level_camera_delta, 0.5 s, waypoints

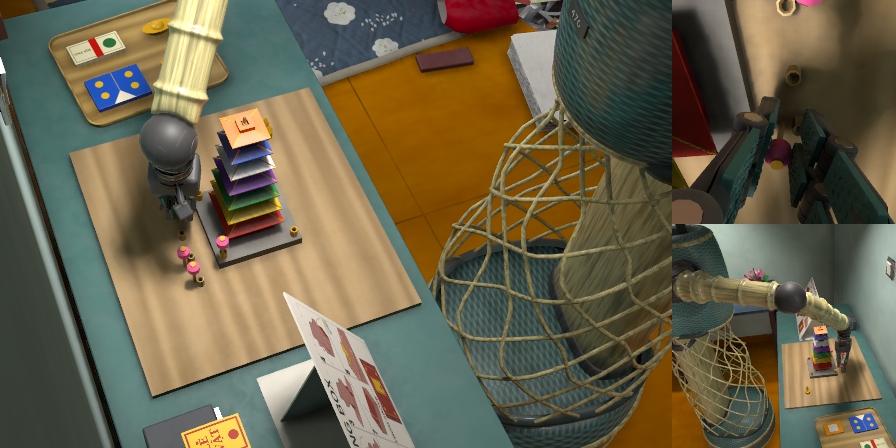R -177 1410 961, -1 99 17, -100 -1 1, 20. Camera 1478, 6 83 55, 100 -7 0

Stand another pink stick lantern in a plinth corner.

R513443471500488500499
